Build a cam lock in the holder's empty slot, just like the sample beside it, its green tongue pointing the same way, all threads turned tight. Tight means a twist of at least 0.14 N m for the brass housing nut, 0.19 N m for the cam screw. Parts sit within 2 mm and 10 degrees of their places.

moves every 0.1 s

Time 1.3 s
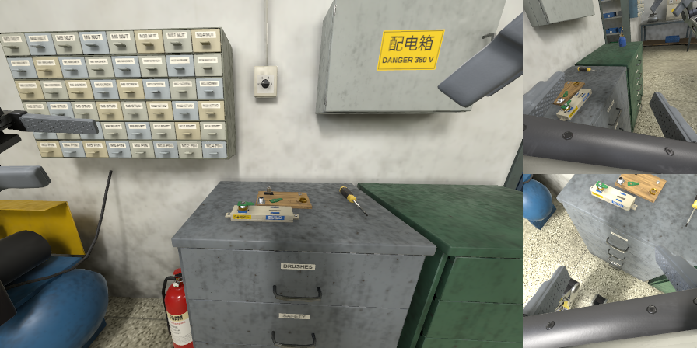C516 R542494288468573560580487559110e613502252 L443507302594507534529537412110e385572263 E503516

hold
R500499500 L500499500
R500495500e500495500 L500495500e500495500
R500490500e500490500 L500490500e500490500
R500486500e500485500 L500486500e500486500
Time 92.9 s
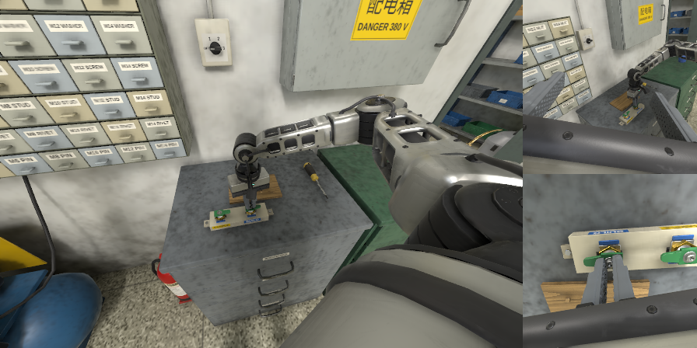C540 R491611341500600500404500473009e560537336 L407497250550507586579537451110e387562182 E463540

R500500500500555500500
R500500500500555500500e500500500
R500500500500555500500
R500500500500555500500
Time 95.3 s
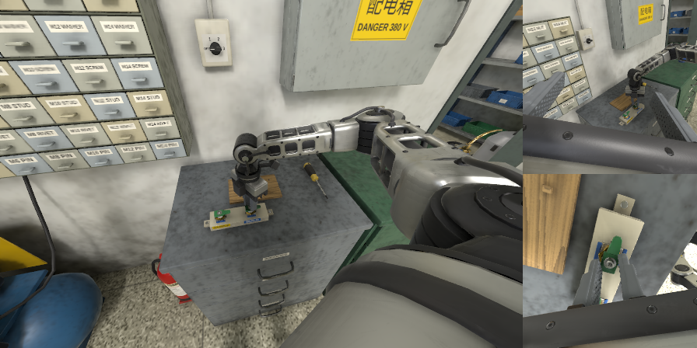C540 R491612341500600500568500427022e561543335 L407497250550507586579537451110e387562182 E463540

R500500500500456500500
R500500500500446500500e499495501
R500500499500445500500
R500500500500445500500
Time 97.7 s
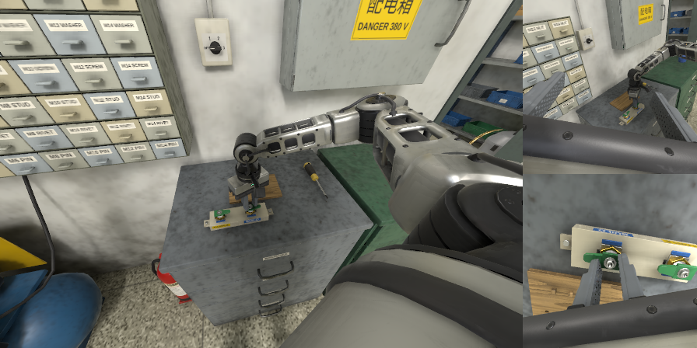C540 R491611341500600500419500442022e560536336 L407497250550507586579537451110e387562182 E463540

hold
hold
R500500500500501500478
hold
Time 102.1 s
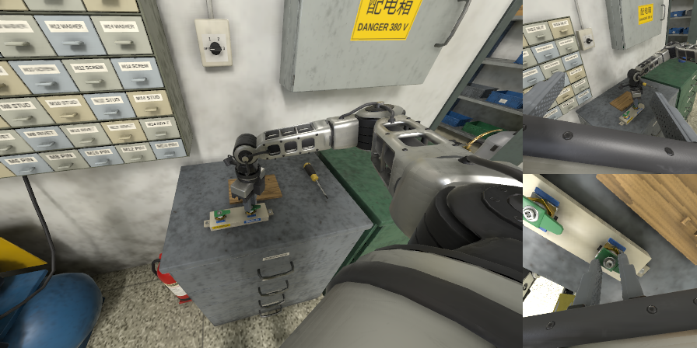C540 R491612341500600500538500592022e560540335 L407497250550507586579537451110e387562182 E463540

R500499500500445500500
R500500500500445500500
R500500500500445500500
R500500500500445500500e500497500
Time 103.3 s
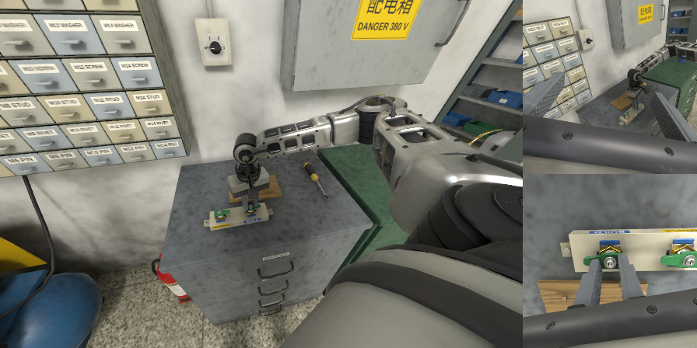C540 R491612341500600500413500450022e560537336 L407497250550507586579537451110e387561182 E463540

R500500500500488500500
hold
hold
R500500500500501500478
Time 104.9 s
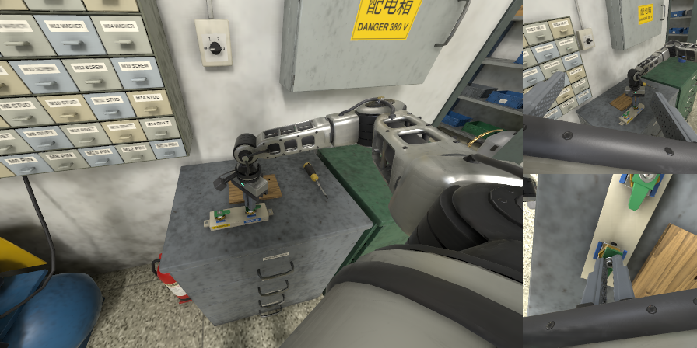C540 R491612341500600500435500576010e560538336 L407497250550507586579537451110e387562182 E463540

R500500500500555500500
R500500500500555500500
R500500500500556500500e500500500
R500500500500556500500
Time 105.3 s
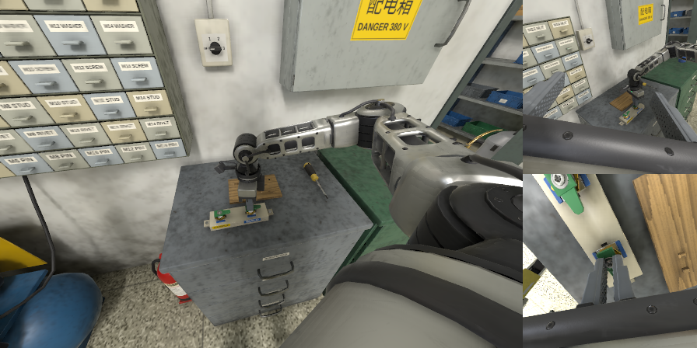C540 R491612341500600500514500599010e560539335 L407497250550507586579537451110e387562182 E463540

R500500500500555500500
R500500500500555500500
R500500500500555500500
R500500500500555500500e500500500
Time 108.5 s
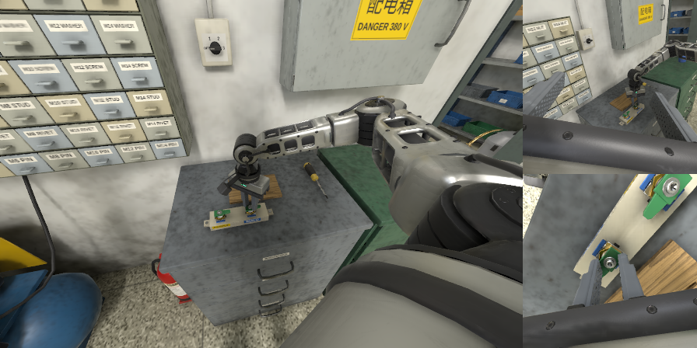C540 R491612341500600501408500539023e560538336 L407497250550507586579537451110e387562182 E463540

R500500500500468500500
hold
R500500500
R500500500500500500500
hold
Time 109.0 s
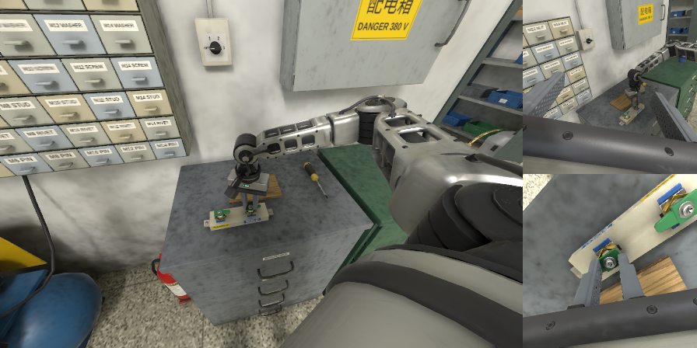C540 R491612341500600500402500521023e560537336 L407497250550507586579537451110e387562182 E463540

R500500500500500500478
hold
hold
hold
R500500500500504500500
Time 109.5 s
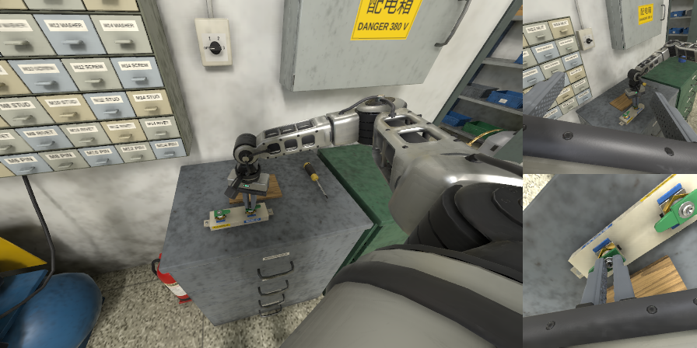C540 R491612341500600500402500521010e560537336 L407497250550507586579537451110e387562182 E463540

R500500500500522500500
R500500500500541500500
R500500500500549500500
R500500500500551500500
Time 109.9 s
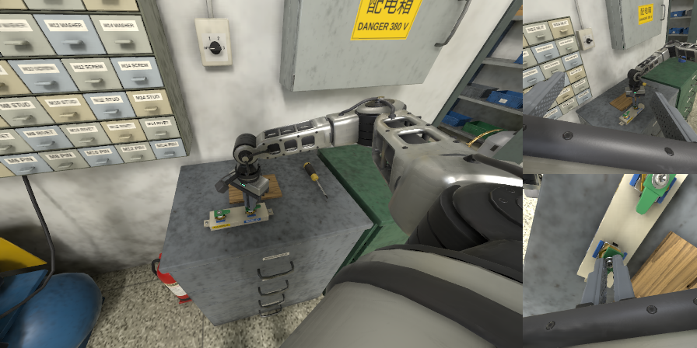C540 R491612341500600500425500567010e560538336 L407497250550507586579537451110e387562182 E463540

R500500500500552500500
R500500500500552500500e500500500
R500500500500551500500
R500500500500551500500
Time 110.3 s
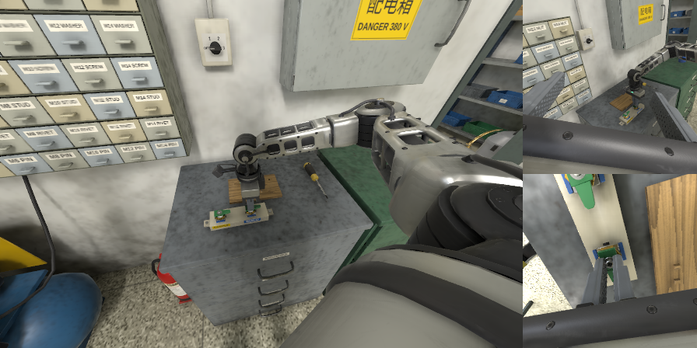C540 R491612341500600500494500600010e560539336 L407497250550507586579537451110e387562182 E463540

R500500500500552500500
R500500500500552500500
R500500500500551500500e500500500
R500500500500551500500
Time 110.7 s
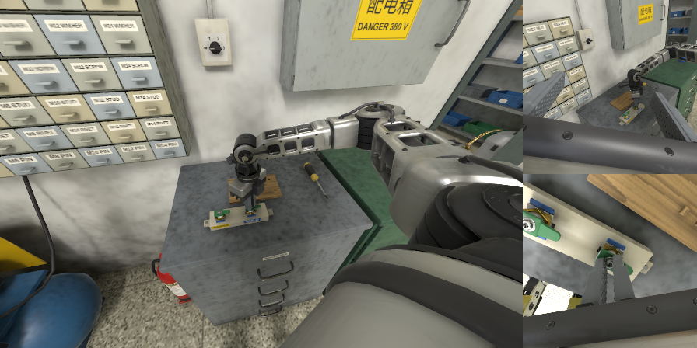C540 R491612341500600500566500575010e560540335 L407497250550507586579537451110e387562182 E463540

R500500500500552500500
R500500500500552500500
R500500500501551500500
R500500500500551500500e500499500
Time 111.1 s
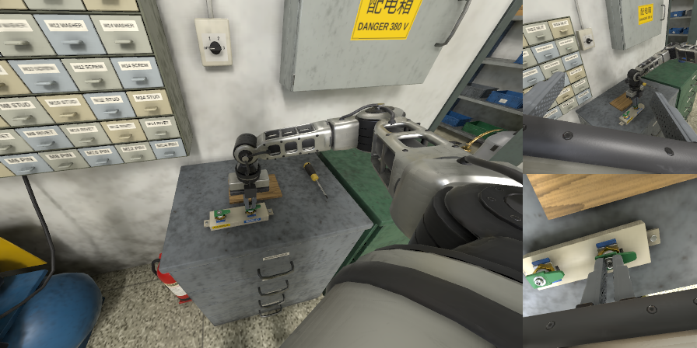C540 R491612341500600500600500507010e561541335 L407497250550507586579537451110e387562182 E463540

R500500500500552500500
R500500500500552500500
R500500500500552500500
R500500500500548500517
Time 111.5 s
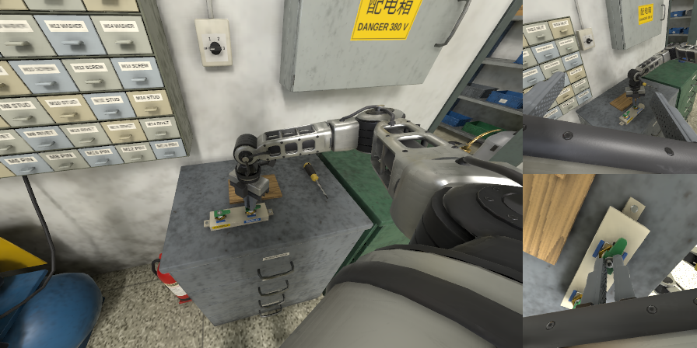C540 R491612341500600500575500434010e561542335 L407497250550507586579537451110e387562182 E463540

R500500500500530500500
hold
hold
R500500500500500500500
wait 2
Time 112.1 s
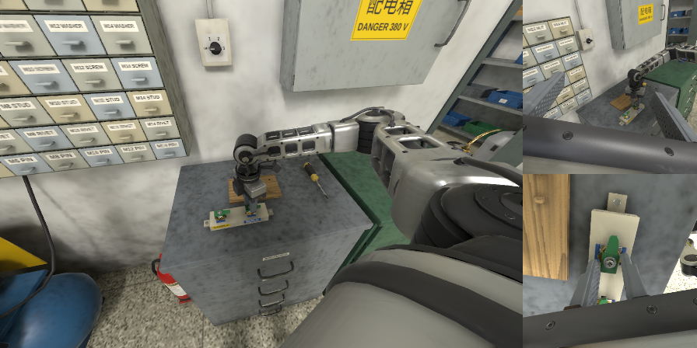C540 R491612341500600500555500417027e561543335 L407497250550507586579537451110e387562182 E463540

R502491502500498500500
R506483505500495500505
R516486513500489500500
R526493522500484500511
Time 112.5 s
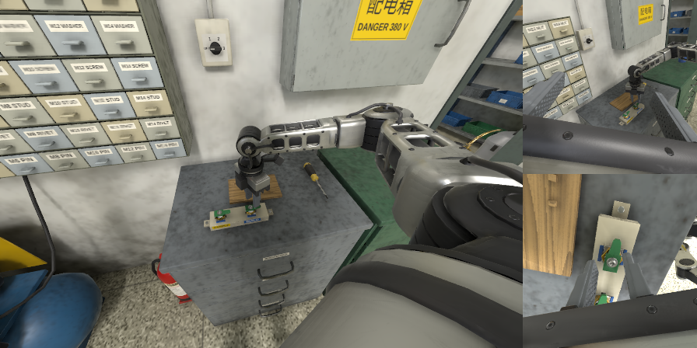C540 R494607344500600501562501422032e565541334 L407497250550507586579537451110e387562182 E463540

R532496529500482500500
R534497531500481500506
R535498531500481499500
R535499530500482499505e518493492
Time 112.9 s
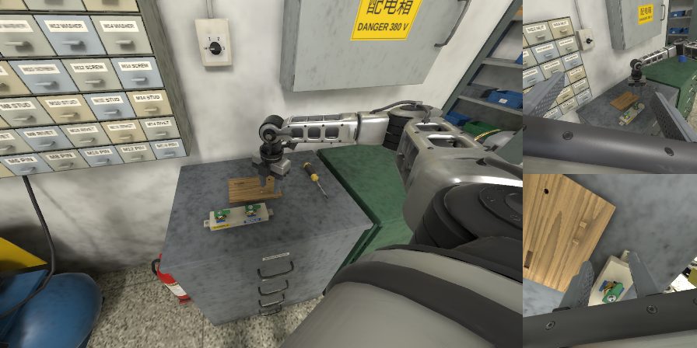C540 R509606357500600500582500442044e575539331 L407497250550507586579537451110e387562182 E463540

R536500530500482500500
R535501531500481500500
R535503531500481500500
R534504531500481500500
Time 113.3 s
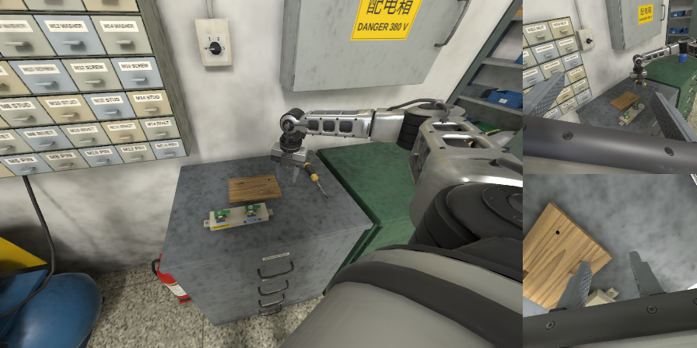C540 R524606371500600500594500467049e580537328 L407497250550507586579537451110e387562182 E463540

R535505531501481500500
R535507530501481500500
R535508530500481500500
R534508530500481500500
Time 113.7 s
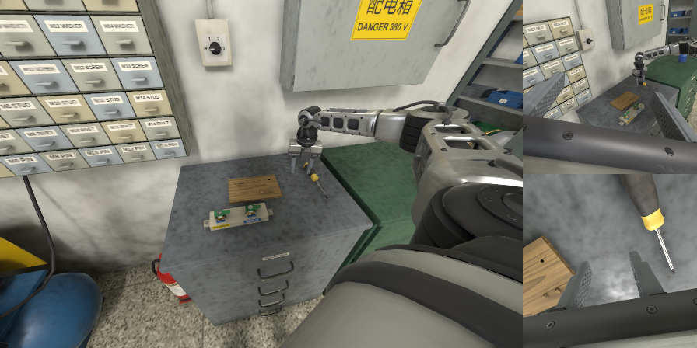C540 R540609384500600499600500495049e581538327 L407497250550507586579537451110e387562182 E463540

R533508529501482500500
R531508527501483499500
R522508520501487499500
R513508513501492500500
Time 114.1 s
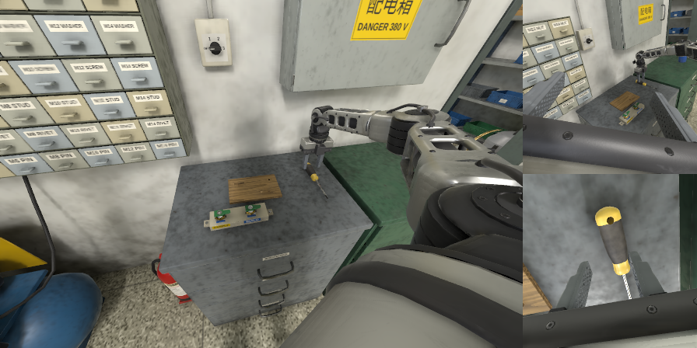C540 R552613395500600500598500519049e576541329 L407497250550507586579537451110e387562182 E463540

R506505506
hold
R500500500
hold
R500502500
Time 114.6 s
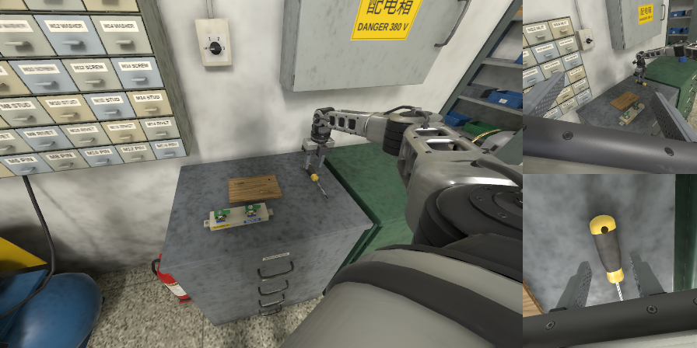C540 R554614397500600500598500522049e575541330 L407497250550507586579537451110e387562182 E463540

R500508500
R500514501
R500516501
R500516501500501500500
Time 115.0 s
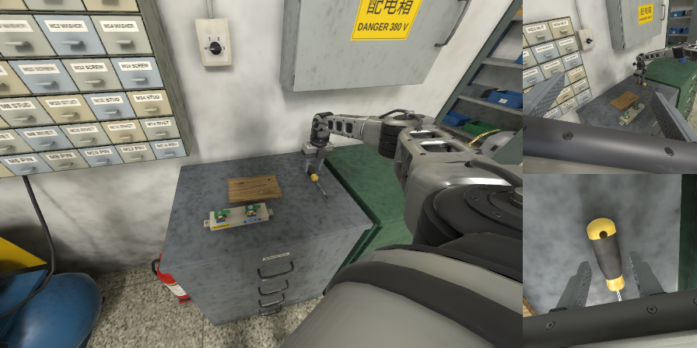C540 R554619397500600500598500522049e573544330 L407497250550507586579537451110e387562182 E463540

R500514500
R500510500
R500506500
R499502500500500500460
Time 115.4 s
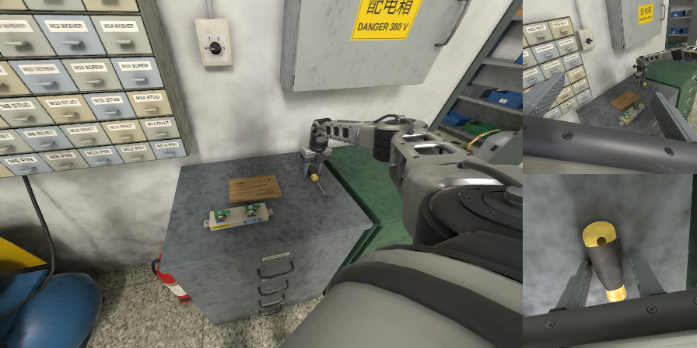C540 R554624397500600500598500521049e571546331 L407497250550507586579537451110e387562182 E463540

R500500500500500500460
R500499500500500499460
R500500501500500499490
R499498500500500500490
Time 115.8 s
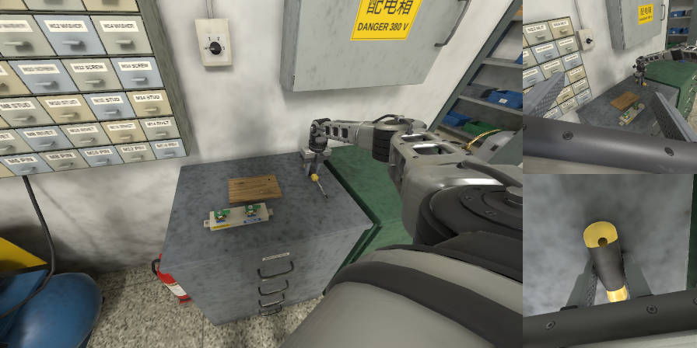C540 R554624397501600500598499521033e571546331 L407497250550507586579537451110e387562182 E463540

R499490499500500501490
R497480496499498501500
R488474483496491504500
R477472470492484508500e520484491
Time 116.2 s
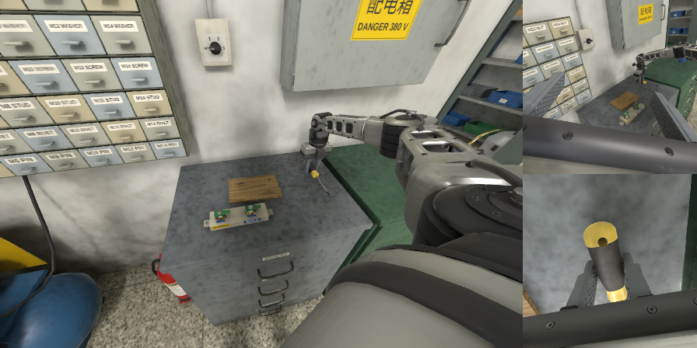C540 R551617394498600498596503527033e576542329 L407497250550507586579537451110e387562182 E463540

R470469460490478512500
R465467454488475514500
R462468454489474515500
R460469456490474517500
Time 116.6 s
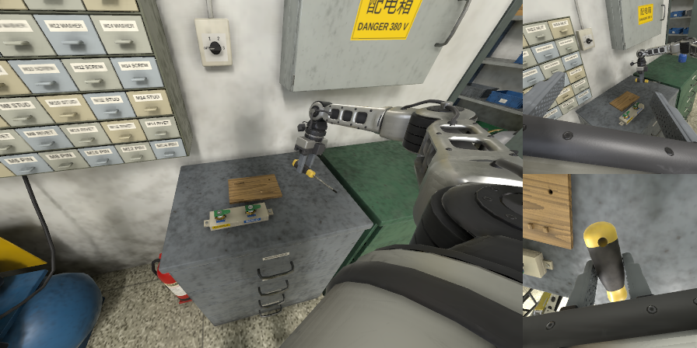C540 R537603376483596480578526556033e583537326 L407497250550507586579537451110e387562182 E463540

R460470457491475519500
R459471459492475520500
R458473462493476521500
R457474464494477523500
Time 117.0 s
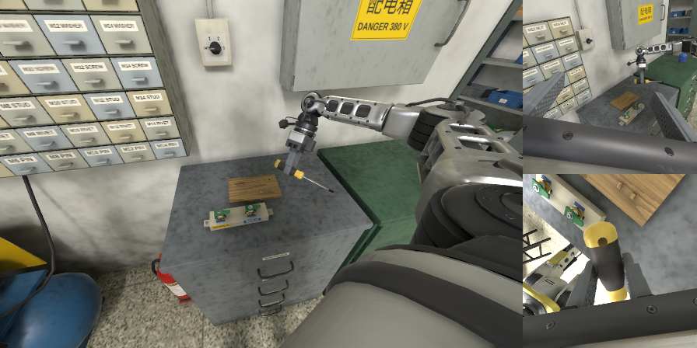C540 R519590358467586460542551575033e584537325 L407497250550507586579537451110e387562182 E463540

R457476466495478524500
R456477468496479525500e489501507
R455478471497481526500
R455479474498482527500
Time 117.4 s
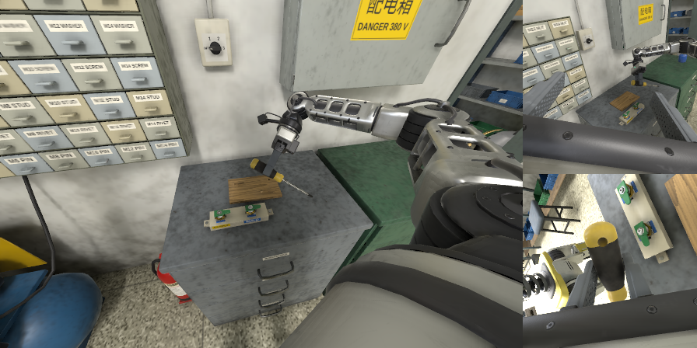C540 R500580344454568443495562578033e580538328 L407497250550507586579537451110e387562182 E463540

R455482476499484528500
R454483478500485529500
R454485480500487529500
R453486483501489530500
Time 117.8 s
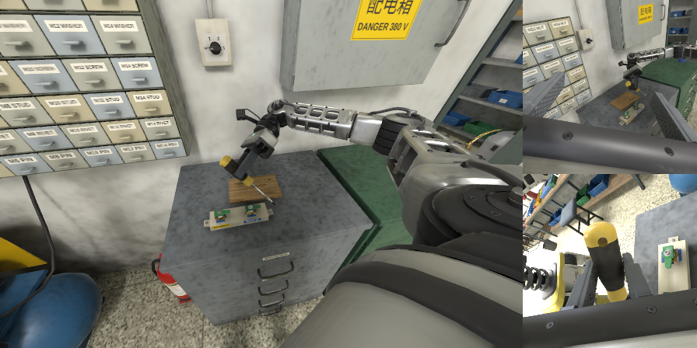C540 R480573334444545430452551571033e570544332 L407497250550507586579537451110e387562182 E463540

R452487486501491531500
R452489488502492531500
R453491490502494530500
R456493492502495528500e461520500
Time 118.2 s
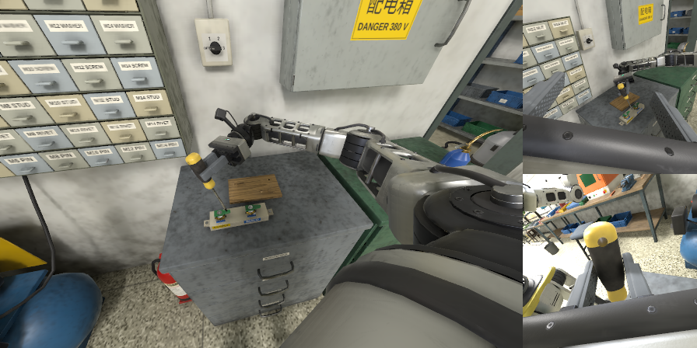C540 R459568328439519423426520564033e555554334 L407497250550507586579537451110e387562182 E463540

R466495495502497522500
R478497496501499514500
R490498498501500507500
hold
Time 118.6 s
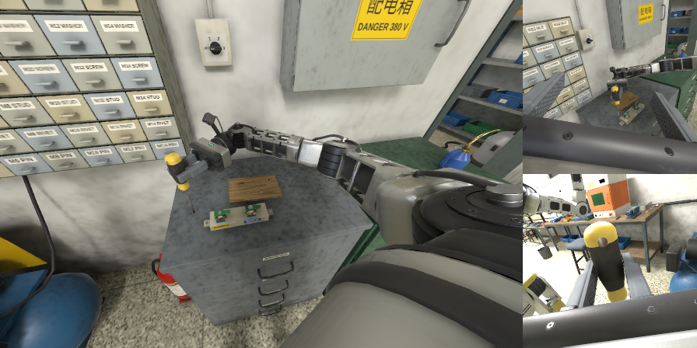C540 R448566326438506422422500562033e545559333 L407497250550507586579537451110e387562182 E463540

R500500500500500500500
hold
B500500499
B500500491
B500500476
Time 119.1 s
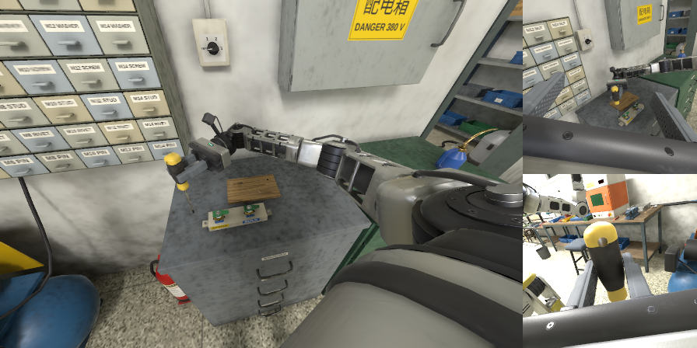C540 R448566326438506422422500562033e544559333 L407497250550507586579537451110e388562181 E463540

R501500501 B500500459
R502500502 L501500502 B500500445
B500500437
B500500435
